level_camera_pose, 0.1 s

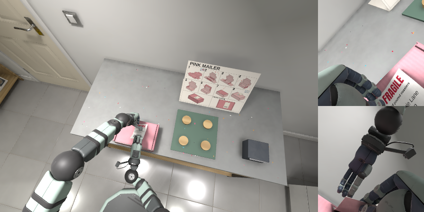R -131 898 183, -1 53 85, 26 -82 52, 0, tips 12 33 104, 17 41 105, 3 47 104, -11 46 101. L -132 900 265, 4 96 -28, -22 -27 -94, 5, tips 13 -31 105, 18 -48 106, 4 -49 105, -10 -49 102. Base. Camera 1819, 0 92 39, 100 0 0
R467724296499553585526418552000t500500500i500500500m500500500r500500500 L467725316504596472478473406005t500500500i500500500m500500500r500500500 B500500500

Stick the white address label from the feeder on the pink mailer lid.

R467729294500550586525416549000t502507498i499494498m500499500 L472728315505596472478473406005
